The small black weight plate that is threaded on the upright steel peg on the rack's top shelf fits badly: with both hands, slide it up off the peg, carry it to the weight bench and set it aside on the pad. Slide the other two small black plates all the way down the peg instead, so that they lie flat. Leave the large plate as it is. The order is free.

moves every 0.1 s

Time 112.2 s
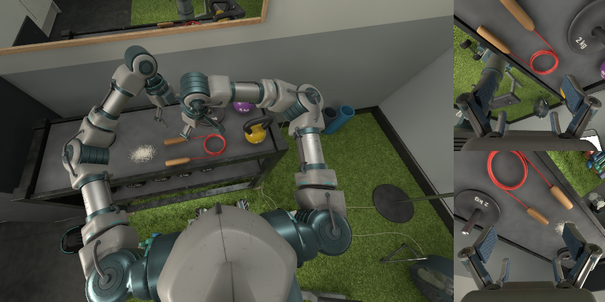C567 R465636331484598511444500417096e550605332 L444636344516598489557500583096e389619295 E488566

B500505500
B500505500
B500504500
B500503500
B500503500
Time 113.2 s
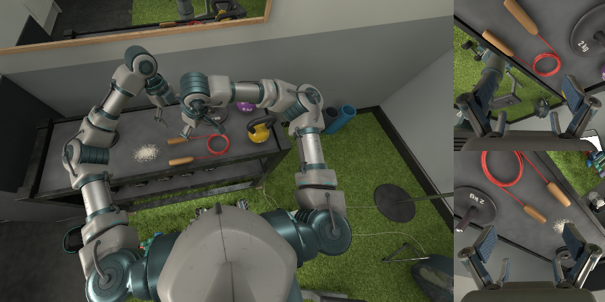C567 R465636331484598511444500417096e550605332 L444636344517598489557500583096e390619295 E488566

B500502500
hold
hold
hold
B500502500
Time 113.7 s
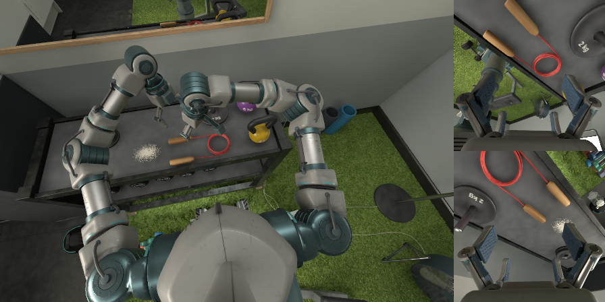C567 R465636331484598511444500417096e550605332 L444636344517598489557500582096e389619295 E488566

B500508501
B500518501
B500529500
B500540500
B500550501
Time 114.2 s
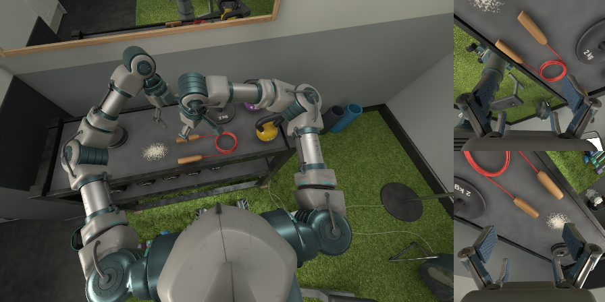C567 R462636330483598510445499417096e544604331 L441636343516598489557500583096e384619293 E488566

B500557501
B499561501
B499564501
B500565502
B500565502
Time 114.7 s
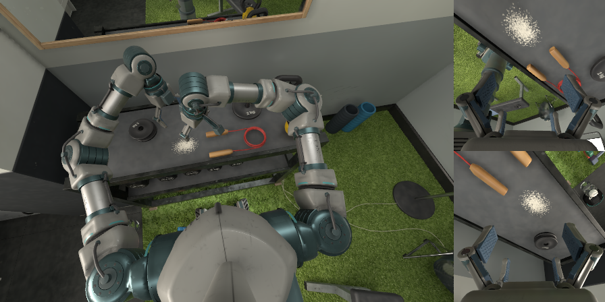C567 R464636331484598511444500417096e552605333 L443636344517598489556499583096e392619295 E488566

B500562501
B500558501
B500552501
B500544501
B500534501
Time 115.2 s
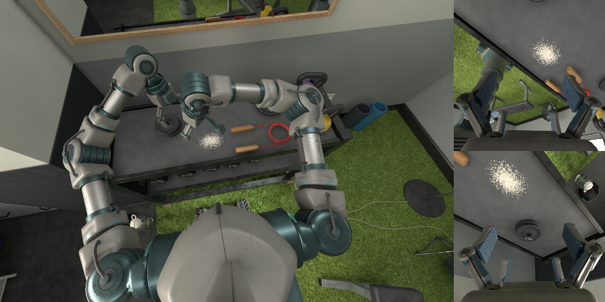C567 R466636331484598511444500417096e554605333 L445636344517598489557499583096e394619296 E488566

B500523501
B500512500
L506498500
hold
hold
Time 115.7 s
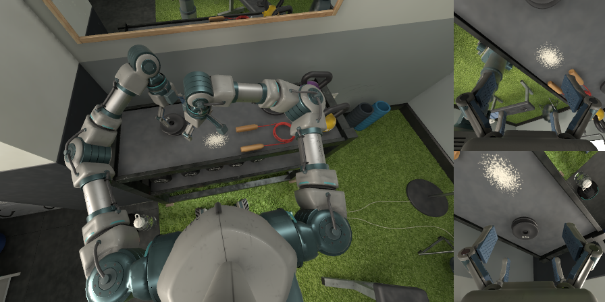C567 R467636331484598511444500417096e552605332 L445636344516598489557500582096e392619296 E488566

hold
hold
hold
hold
hold
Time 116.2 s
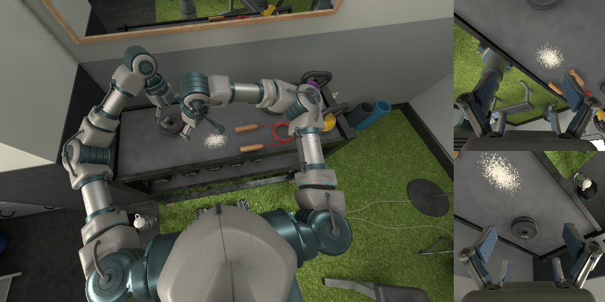C567 R465636331484598511444500417096e550605332 L444636344517598489556499583096e390619295 E488566

hold
R501499500 L501499500 B500500500
R498503503 L497503503e498496499
R492508507 L491508508e496492498
R484516514 L482515516500499501500e494489496
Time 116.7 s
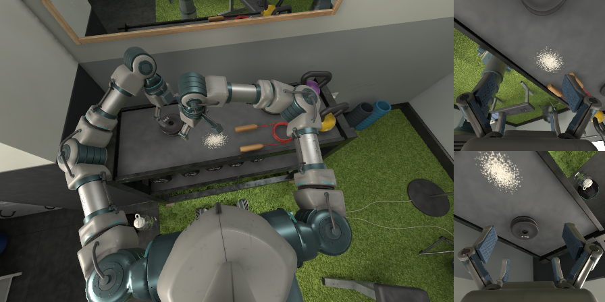C567 R462639333484598511444500417096e548606332 L440639347516598489557500582096e388618294 E488566

R478523521500500500500 L475522523e494485496
R474529525 L470528528e497486498
R472531527500500500500 L467530530e502495501
R471531528500499500500 L466531531502499501500
R472531528 L467531531
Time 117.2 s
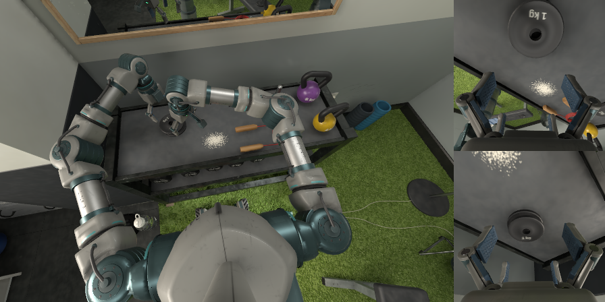C567 R447655348485599509445499416096e535613331 L424655363516598489555500583096e388614294 E488566

R473532527 L469532529
R476533524 L473533526502499502500
R483533517501500500500 L480534519
R490531510 L488532511
R496524505 L496524504
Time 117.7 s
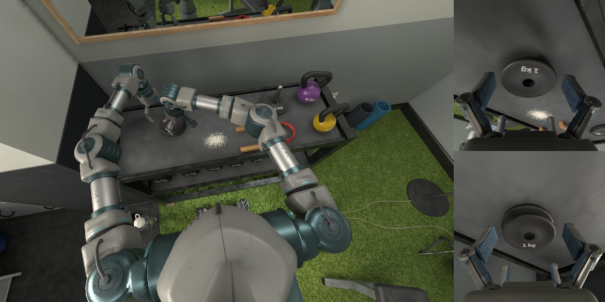C567 R438672357486599509445500416096e522621327 L412672374515598490555500584096e397620299 E488566

R500516501 L501516500
R502506499 L502507499
R502501499 L502501498
hold
hold
hold
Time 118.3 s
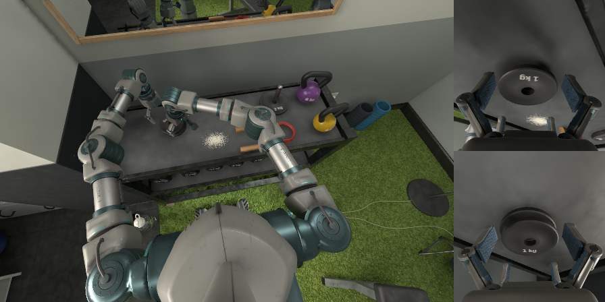C567 R437677358486599509445500416096e521623327 L412677374515598491555500584096e397623299 E488566

hold
hold
L502498498
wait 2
R501503499500500500482 L500502498500500500482
R500509500 L499506498
R500514500500500501500 L499510498
R499514500 L499511499
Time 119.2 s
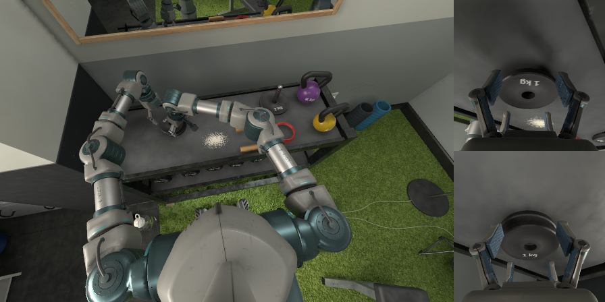C567 R437681358485598509445500416077e521625326 L411680374515598490555500584078e398624299 E488566

R500511500 L500509498
R500506500 L502505497
R498502501 L504501496
R496500502 L506499494
R495499503 L507499494
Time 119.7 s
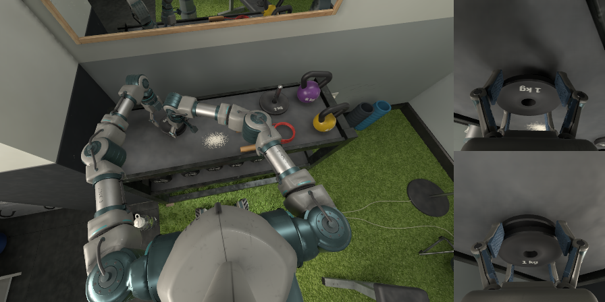C567 R435685359485598509445500416078e519627325 L412683374514599491554500584078e397626298 E488566

R494498503 L509499494
L509499494499501499500
hold
hold
R495496503 L510496495
R496493503 L511493495
